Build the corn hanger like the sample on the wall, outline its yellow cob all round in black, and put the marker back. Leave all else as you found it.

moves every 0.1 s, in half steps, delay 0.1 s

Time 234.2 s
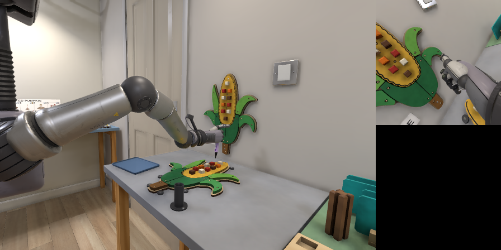C508 R538537459539500592592500461000t545584565i519538547m504537545r490536541e469500371

R567526552
R540536532
R517536514
R502528504
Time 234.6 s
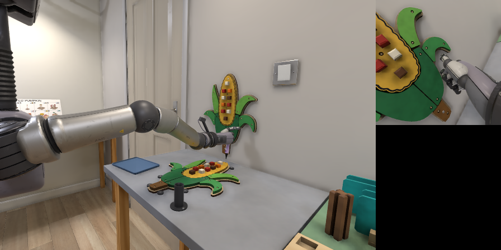C508 R550542467539500592592500461000t545584565i519538547m504537545r490536541e469515381

R497518501
hold
hold
hold
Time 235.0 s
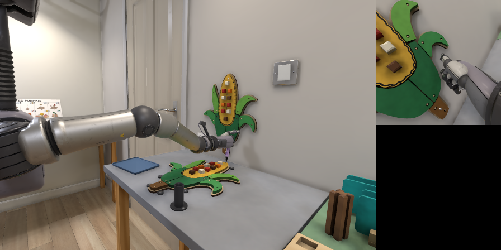C508 R550545467539500592592500461000t545584565i519538547m504537545r490536541e469519383

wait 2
R499500497
R500500496
R502500492
R501500489
R502500488
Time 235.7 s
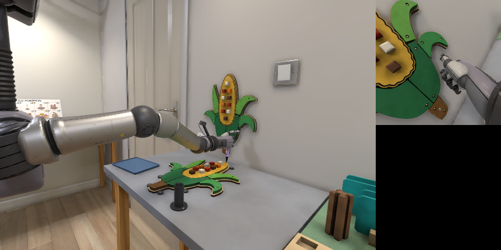C508 R550545467539500592592500461000t545584565i519538547m504537545r490536541e469519382

R501500487
R500500484
R499500481
R497500480
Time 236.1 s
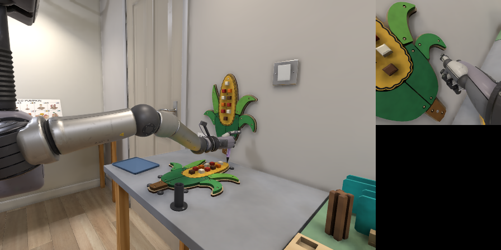C508 R550545465539500592592500461000t545584565i519538547m504537545r490536541e470518381

R496500479
R493500480
R492500477
R492498477
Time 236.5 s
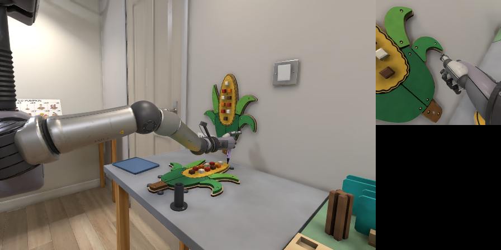C508 R550545461539501592592500461000t545584565i519538547m504537545r490536541e471515378

R491500479
R489500478
R488500477
R487500479
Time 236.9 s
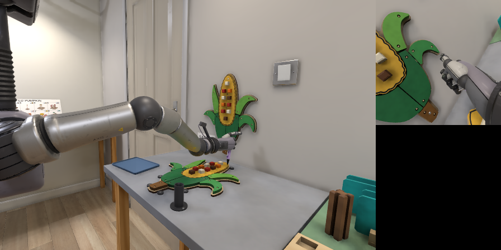C508 R549545458539500592592500461000t545584565i519538547m504537545r490536541e472512374

R487498479
R486500480
R484500479
R484500479
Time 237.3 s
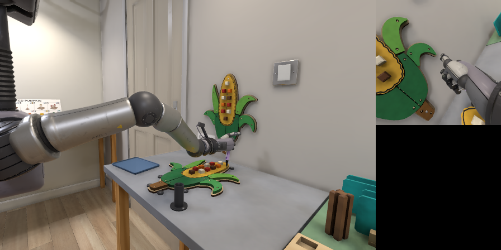C508 R547545454539501592592500461000t545584565i519538547m504537545r490536541e472509371

R484500479
R483500481
R484500479
R482500479
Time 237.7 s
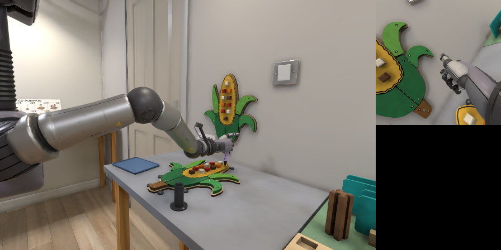C508 R545545451539500592592500461000t545584565i519538547m504537545r490536541e473507368

R481500480
R481500480
R480500479
R480498479
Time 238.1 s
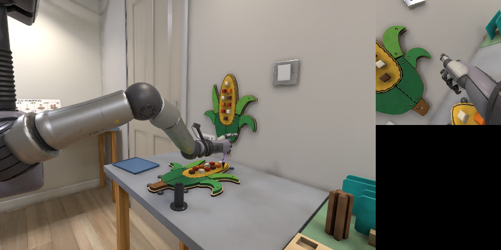C508 R542545447539500592592500461000t545584565i519538547m504537545r490536541e473504365

R479500481
R480498482
R480500482
R480500482
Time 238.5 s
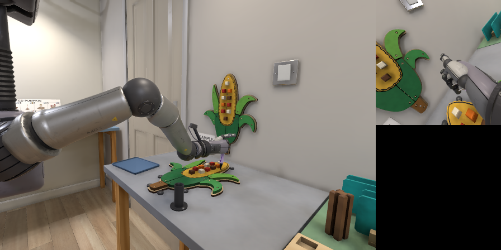C508 R539545444539500592592500461000t545584565i519538547m504537545r490536541e473502362

R479498481
R479498481
R478500483
R479500484
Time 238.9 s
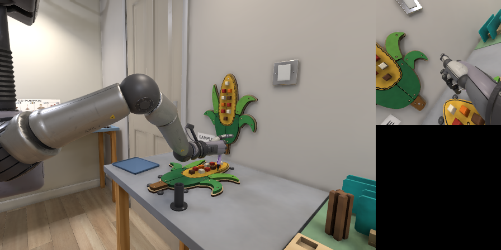C508 R536545441539501592592500461000t545584565i519538547m504537545r490536541e473500358

R479498484
R480498482
R478498483
R478500483
